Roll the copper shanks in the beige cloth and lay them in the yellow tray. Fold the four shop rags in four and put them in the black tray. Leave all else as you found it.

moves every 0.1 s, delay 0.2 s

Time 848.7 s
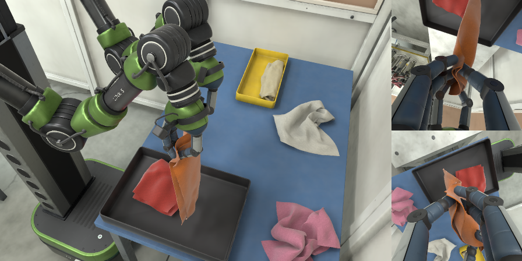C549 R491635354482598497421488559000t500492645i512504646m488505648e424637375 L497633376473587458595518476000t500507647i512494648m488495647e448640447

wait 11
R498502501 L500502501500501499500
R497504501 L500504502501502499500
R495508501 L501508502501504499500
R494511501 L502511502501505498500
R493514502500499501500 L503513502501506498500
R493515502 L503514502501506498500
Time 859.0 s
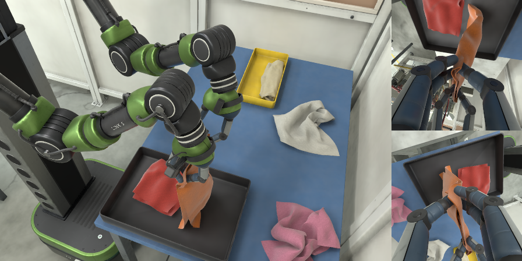C549 R493651349483598507416482551000t500492645i512504646m488505648e418641371 L505649375465591476587522456000t500507647i512494648m488495647e452637446

R480482508500501500500 L482482509500503501500
R485486506 L486486507500503501500
R490491504 L491491505
hold
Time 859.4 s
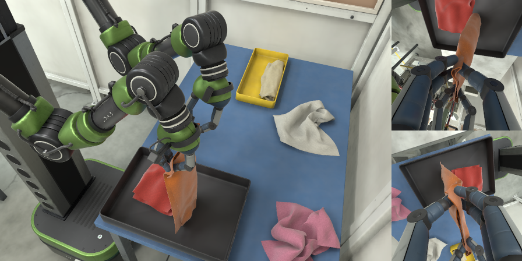C549 R486645352483598506416483551000t500492645i512504646m488505648e416643372 L498643378463590478585524453000t500507647i512494648m488495647e451638446

L498498502
hold
hold
hold
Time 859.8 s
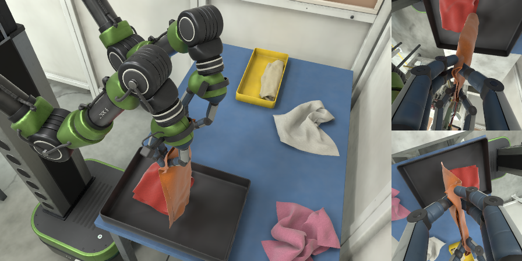C549 R484643353483598506416482552000t500492645i512504646m488505648e416643373 L496641379462590478584524452000t500507647i512494648m488495647e450638446

hold
hold
hold
hold
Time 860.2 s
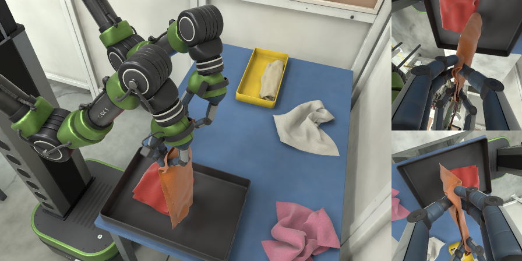C549 R484643353483598506416482552000t500492645i512504646m488505648e416643373 L496641379462590479584524452000t500507647i512494648m488495647e450638446

hold
hold
hold
hold
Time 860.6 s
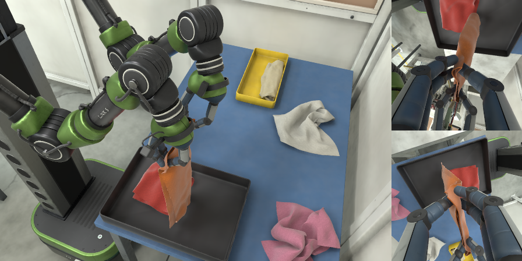C549 R484643353483598506416482552000t500492645i512504646m488505648e416643373 L496641379462590479584524452000t500507647i512494648m488495647e450638446

hold
hold
hold
hold
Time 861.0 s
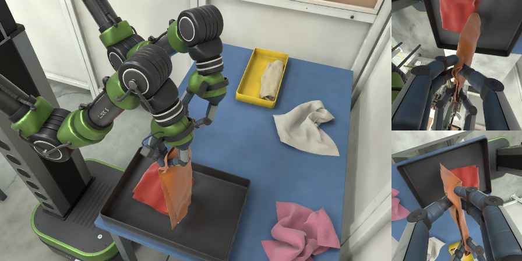C549 R484643353483598506416482552000t500492645i512504646m488505648e416643373 L496641379462590479584524452000t500507647i512494648m488495647e450638446

hold
hold
hold
hold
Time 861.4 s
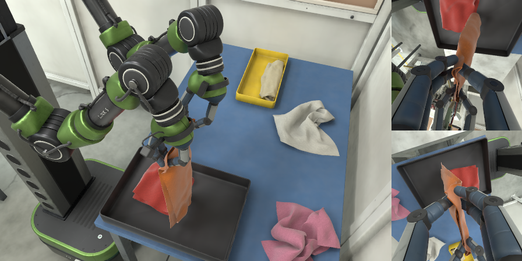C549 R484643353483598506416482552000t500492645i512504646m488505648e416643373 L496641379462590479584524452000t500507647i512494648m488495647e450638446

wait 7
R500503500 L501503502501500501500
R501507501500500501500 L501507503
R502514502501500502500 L503513504502500502500
R504518503502501503500 L504518504502500503500
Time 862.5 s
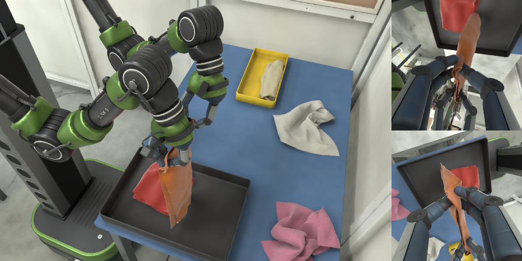C549 R484643353483598506416482552000t500492645i512504646m488505648e416643373 L496641379461590479584525452000t500507647i512494648m488495647e451638446

R506519501502501503500 L507519503502499503500
R510518499502500503500 L510518501501499503500
R513515496 L513515498501499502500
R517513494501499502500 L516513496501498502500
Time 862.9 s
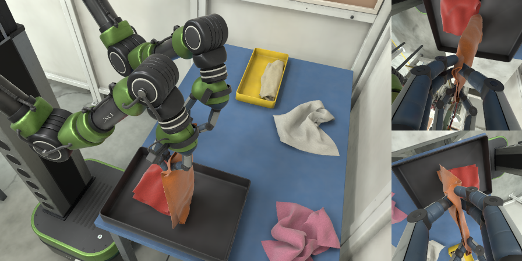C549 R485648354480598508417478552000t500492645i512504646m488505648e415643373 L498646380459589481583528453000t500507647i512494648m488495647e451638446

R519511492501499502500 L518511494
R520510491 L520511493500497501500
R519511491 L520511493500497500500
R519511491 L519512493500497499500
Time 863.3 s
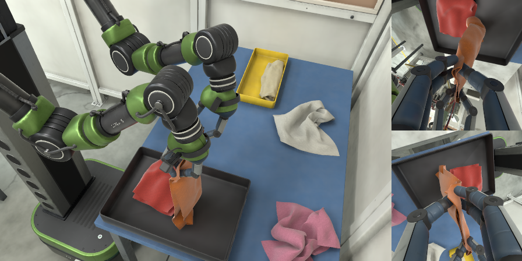C549 R491653352477597510417475550000t500492645i512504646m488505648e417642372 L503651378457588481583531454000t500507647i512494648m488495647e453637446

R518512491 L518512493499497498500
R518513491 L517513493
R517514491 L517514493499497497500
R517514492 L517515494499497497500
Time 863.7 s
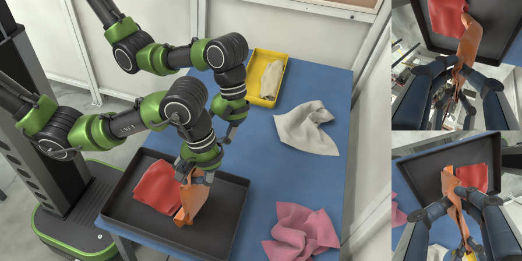C549 R497657350476597510417474550000t500492645i512504646m488505648e421639371 L509655375458588480585531456000t500507647i512494648m488495647e455634445

R517515492 L517515494499497497500
R517515492499500498500 L517514494498498497500
R517515492 L516514494498498497500
R516515492499500497500 L516515494498498496500
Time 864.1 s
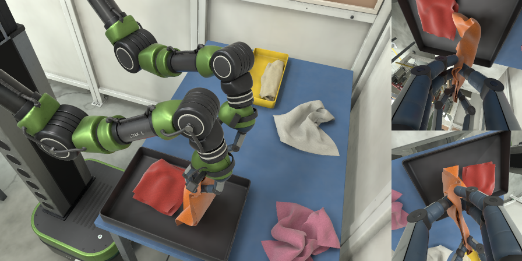C549 R503661347476597510417475550000t500492645i512504646m488505648e423637370 L514660372460589478587528459000t500507647i512494648m488495647e457633444

R516515492499500497500 L515516494498497496500
R516516492498500497500 L515517494498498496500
R516516493498500496500 L515517495498498496500
R515517493498500496500 L515516495498498495500
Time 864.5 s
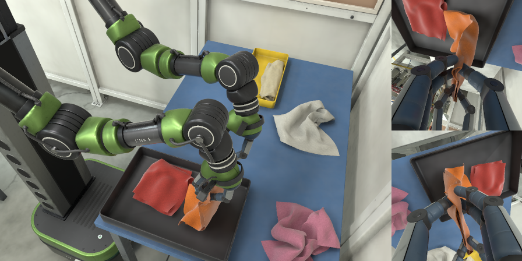C549 R508666344478597509417477550000t500492645i512504646m488505648e425635369 L519665370464590475588524460000t500507647i512494648m488495647e458631444

R515517493498500496500 L515516495498498495500
R515517492498500496500 L515516494498498495500
R515517492497500496500 L515517494498498495500
R514517493497500495500 L515517494498498494500
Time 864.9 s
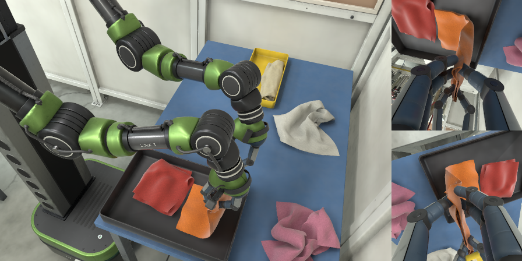C549 R513672342482598507416481551000t500492645i512504646m488505648e426633368 L524670368468591473590520461000t500507647i512494648m488495647e459630443

R514517493497500494500 L514517495498498494500
R514517494497500494500 L513517495497499494500
R514517493497500494500 L513517495497499494500
R513517493497500494500 L513517495497499494500
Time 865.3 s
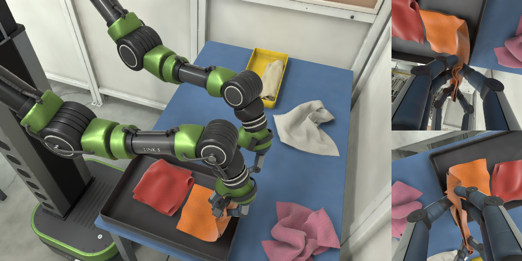C549 R518678339486599504415486551000t500492645i512504646m488505648e427632368 L529676365474592471592514462000t500507647i512494648m488495648e460629442

R511515494497500495500 L512514496498499495500
R508512495497500496500 L509511497498499496500
R505507497 L506507499499499497500
hold
